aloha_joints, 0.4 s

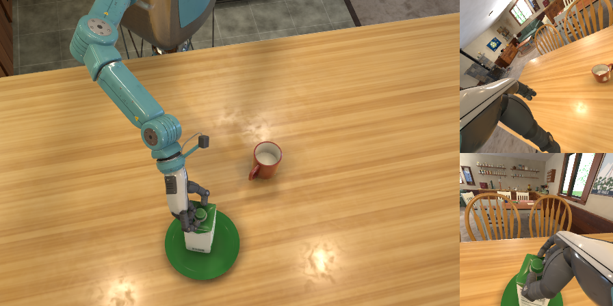R joints -38 117 25 61 90 -35 88, 603 -664 199, 58 17 -80, 27 -96 0, 23, tips 16 21 107, 17 73 107, 6 43 74. L joints 122 -10 -57 66 62 -115 66, 466 -77 397, 0 0 -100, -100 0 0, 96, tips 15 12 123, 21 -106 124, 4 -106 125. Torso joints 305. Camera 818 -989 1246, -21 42 -88, 85 53 5
[2.127, -0.176, -0.999, 1.154, 1.090, -2.011, 1.158, 1.00, 0.015, 0.012, 0.123, 0.021, -0.106, 0.124, 0.004, -0.106, 0.125, -0.662, 2.048, 0.440, 1.067, 1.574, -0.606, 1.543, 0.23, 0.016, 0.021, 0.107, 0.017, 0.073, 0.107, 0.006, 0.043, 0.074, 0.305]

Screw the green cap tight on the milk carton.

[2.127, -0.176, -0.999, 1.153, 1.090, -2.010, 1.158, 1.00, 0.015, 0.012, 0.123, 0.021, -0.106, 0.124, 0.004, -0.106, 0.125, -1.018, 2.013, 0.919, 0.660, 2.268, -0.734, 0.407, 0.23, 0.016, 0.021, 0.107, 0.016, 0.073, 0.108, 0.006, 0.043, 0.074, 0.305]
